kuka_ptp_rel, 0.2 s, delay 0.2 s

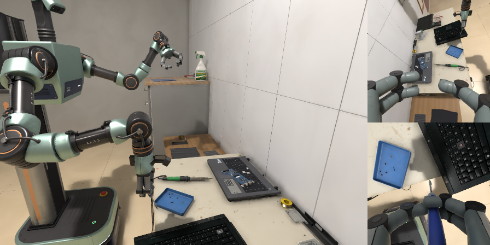R joints 9 46 95 50 -98 109, 464 -459 167, 6 6 -100, -25 -96 -8, 0, tips 0 -8 128, 12 0 127, -12 11 133. L joints 64 3 84 54 -115 27, 627 91 550, 25 -71 -66, -93 0 -36, 26, tips 0 22 130, 12 -21 131, -12 -21 131. Torso joints 522. Camera 486 -1007 575, 16 94 -30, 98 -17 -1

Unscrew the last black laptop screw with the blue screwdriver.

R: PTP_REL {A1 0.10, A2 0.78, A3 -3.74, A4 2.36, A5 0.20, A6 12.42}
L: GRIP(26.7)
